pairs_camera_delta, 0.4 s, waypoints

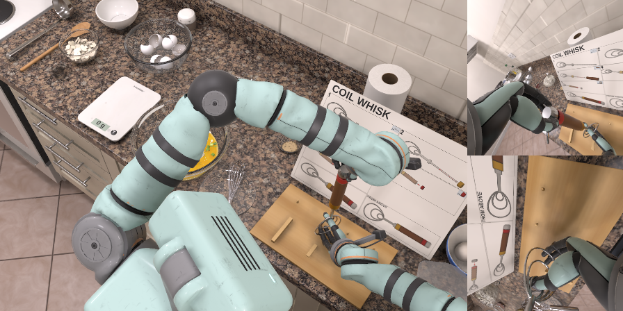R 226 167 1243, -31 -70 65, 6 66 75, 42, tips 15 14 105, 19 72 106, 4 64 107. L 228 29 1031, 3 58 82, 31 77 -56, 22, tips 13 -20 105, 18 -55 106, 3 -54 105. Base. Camera 1197, -2 -58 -81

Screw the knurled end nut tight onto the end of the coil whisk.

R: position x=+0 y=+0 z=+0 rotation rx=-0.1 ry=+0.1 rz=+0.0 grip=-15 thumb thumb_x=+0 thumb_y=+17 thumb_z=-2 index index_x=-1 index_y=-11 index_z=+0 middle middle_x=+0 middle_y=-9 middle_z=-2 | L: position x=+0 y=+1 z=+0 rotation rx=+0.6 ry=+13.2 rz=+18.8 grip=-17 thumb thumb_x=+1 thumb_y=-13 thumb_z=-3 index index_x=-1 index_y=+7 index_z=-2 middle middle_x=+0 middle_y=+2 middle_z=-1 | base forward=+0 left=+0 turn_left=+0.0
